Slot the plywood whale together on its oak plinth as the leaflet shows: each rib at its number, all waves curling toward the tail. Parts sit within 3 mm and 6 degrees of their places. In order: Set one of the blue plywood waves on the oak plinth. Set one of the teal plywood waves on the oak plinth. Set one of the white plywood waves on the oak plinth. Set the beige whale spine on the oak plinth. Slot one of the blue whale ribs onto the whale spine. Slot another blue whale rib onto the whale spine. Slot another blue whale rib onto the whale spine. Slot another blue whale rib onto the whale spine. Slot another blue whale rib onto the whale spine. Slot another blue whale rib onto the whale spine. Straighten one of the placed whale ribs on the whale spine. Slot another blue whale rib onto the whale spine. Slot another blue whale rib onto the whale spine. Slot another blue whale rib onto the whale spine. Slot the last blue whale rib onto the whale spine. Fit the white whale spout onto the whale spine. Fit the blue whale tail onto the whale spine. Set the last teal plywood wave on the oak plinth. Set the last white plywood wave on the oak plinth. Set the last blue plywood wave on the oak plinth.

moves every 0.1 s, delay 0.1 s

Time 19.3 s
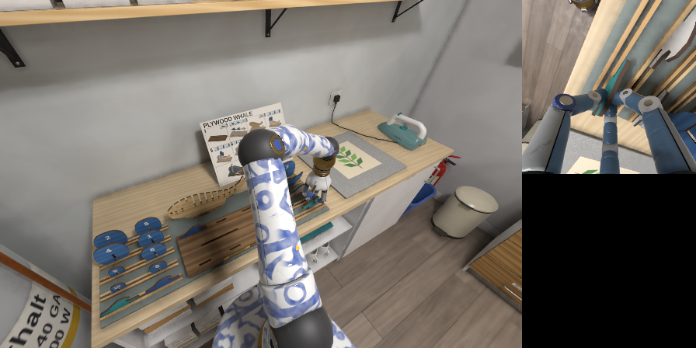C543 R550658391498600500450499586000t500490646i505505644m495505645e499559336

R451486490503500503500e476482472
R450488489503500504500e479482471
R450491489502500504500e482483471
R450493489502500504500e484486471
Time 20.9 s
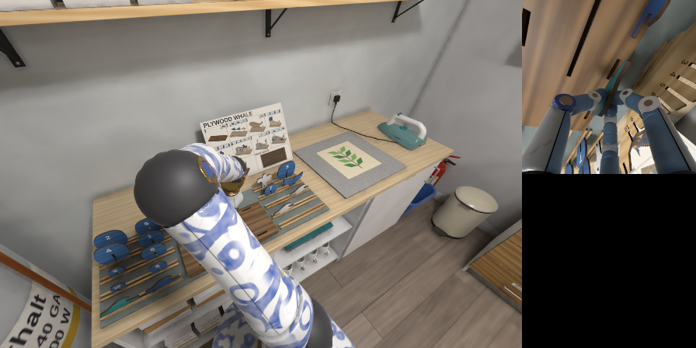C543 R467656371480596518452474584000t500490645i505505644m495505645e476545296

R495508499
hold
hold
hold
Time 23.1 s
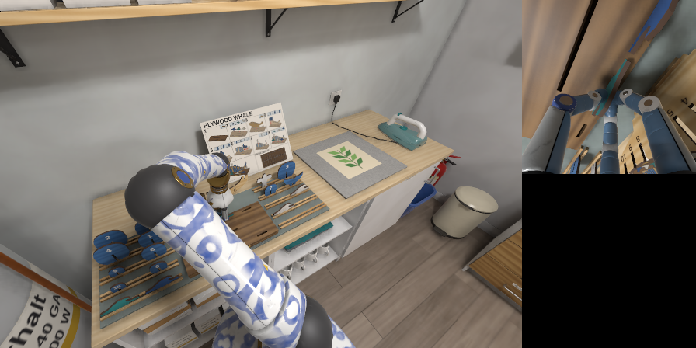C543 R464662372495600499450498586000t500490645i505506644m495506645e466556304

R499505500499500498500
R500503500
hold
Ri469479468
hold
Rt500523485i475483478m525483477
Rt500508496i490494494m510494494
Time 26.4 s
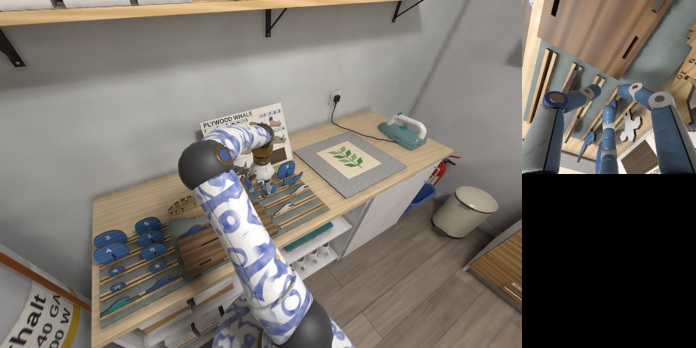C543 R507650396499600497449503586026t500479647i518511647m482511647e482560328

R550505525e526516530
R550506525
R548508525501500499500
R546511524
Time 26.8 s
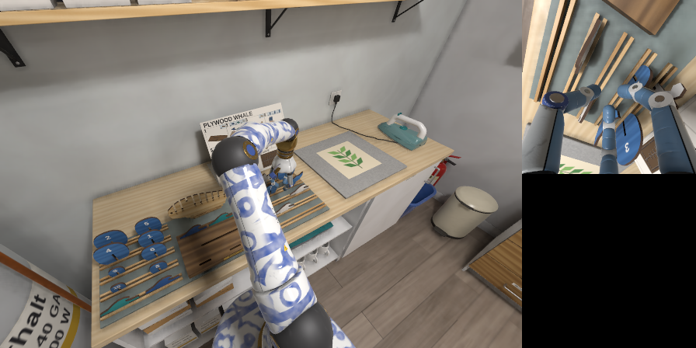C543 R528653407500600497449503586026t500479647i518511647m482511647e494568341

R542512521501500499500
R529513515
R516512509
R506507504
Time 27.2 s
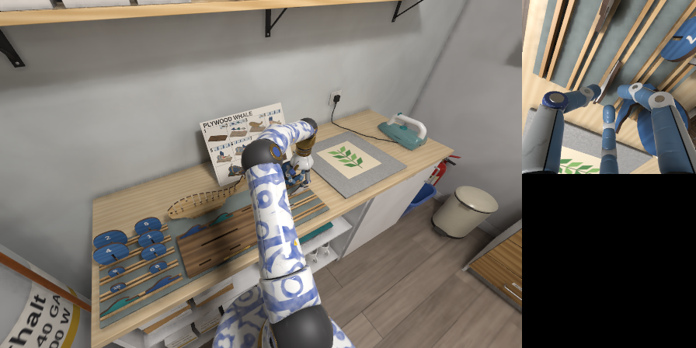C543 R542657415501600496449503586026t500479647i518511647m482511647e503574348

hold
hold
hold
R500507500500501499500t500504500i498498500m503498500
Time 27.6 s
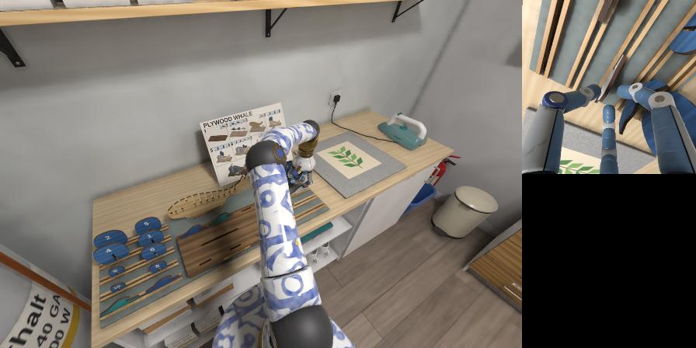C543 R544659416501600497449503586026t500479647i518511647m482511647e505576349

R499515500t500506500i496497500m505497500e496509504
R499518500500501500500t500506500i496497500e497511505
R500516500t500506500i495497500m505497500
R501510500t500506500i495498500m505497500
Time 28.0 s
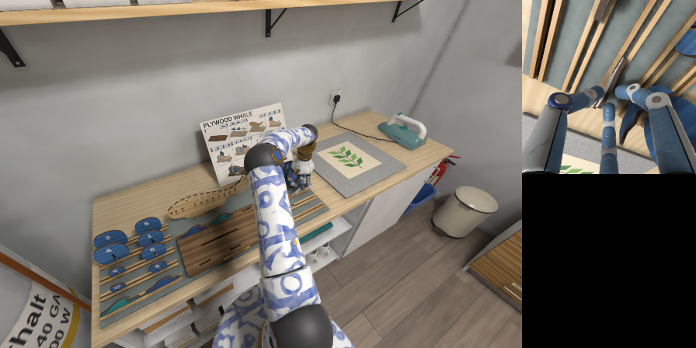C543 R544665416501600497450503587016t500485647i515508647m486508647e504579350

R500503500t500506500i495498500m505497500
Rt500501499i495497499m501499499
Rt500508495i492494495m509494494
Rt500521487i479486483m523485482
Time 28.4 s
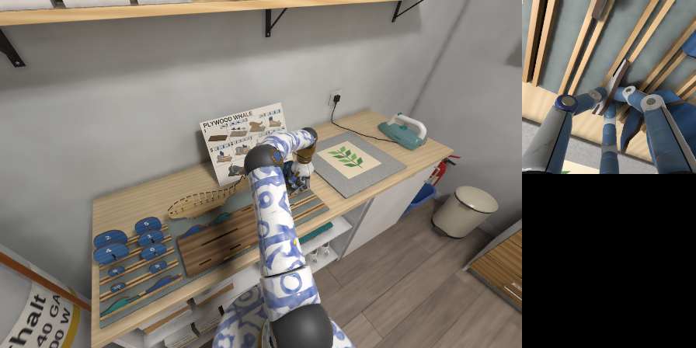C543 R544667416501600497450503587008t500488648i510507647m490507647e504579351

Rt500531478i469481470m533479469
Rt500533476i470480470m530479470
Ri469480469m531479468
Rt500531477
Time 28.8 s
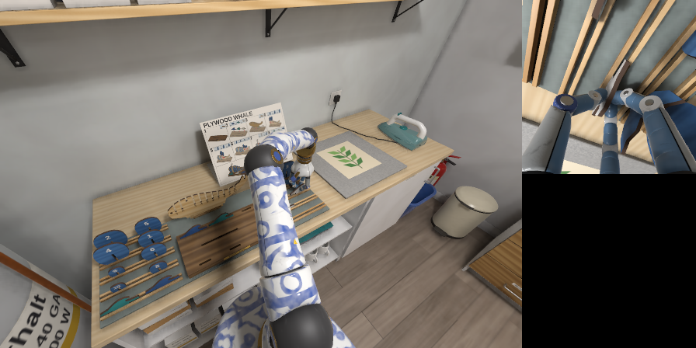C543 R544667416501600497450503587001t500490646i506506644m496506644e504579351

hold
hold
R500491500
R498483499
R487478493502500501500
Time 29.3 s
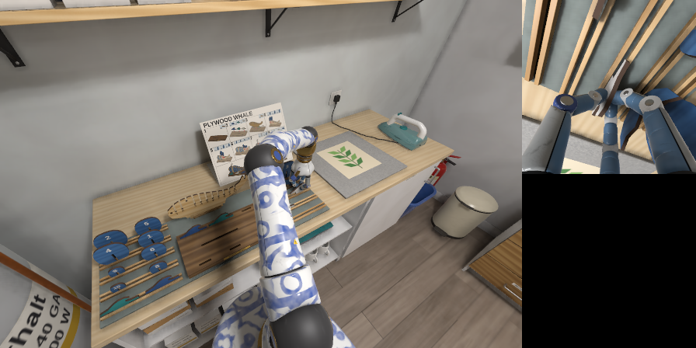C543 R544664416501600497450503587001t500490646i506506644m496506644e504579350

R475478486503500503500
R464480480504500505500e476470475
R458483477504500505500
R455487475504500505500
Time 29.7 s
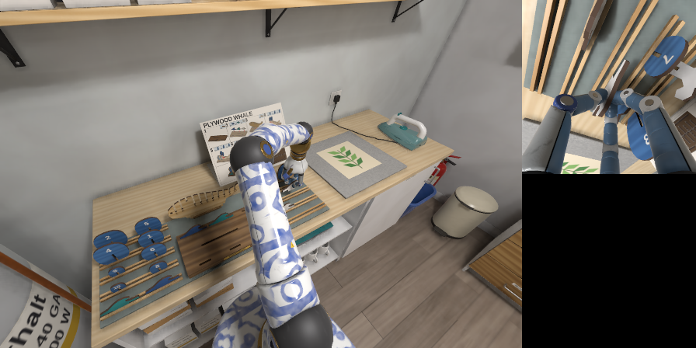C543 R532656410496600503450496587001t500490646i506506644m496506644e497568343

R454490474504500505500
R454493474504500505500e482475466
R453495474504500506500e484478466
R453499474504500506500e488479467
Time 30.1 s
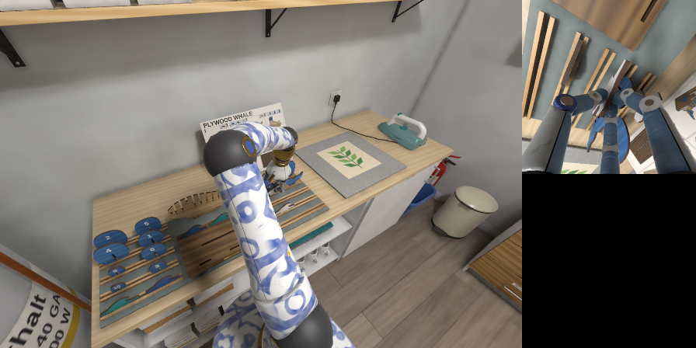C543 R510652397488599511451484586001t500490646i506506644m496506644e487553324

R454502475505500506500e491481469
R456507476505499505500e493485472
R462511478504499504500
R475513486502500503500
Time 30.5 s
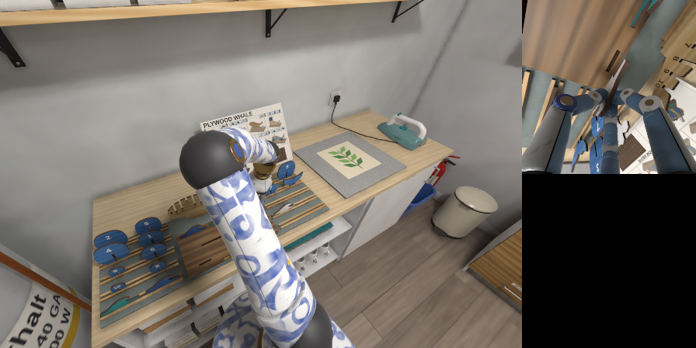C543 R493654388482597517452476584001t500490646i506506644m496506644e484548314

R488513493501500502500
R496509498
hold
hold
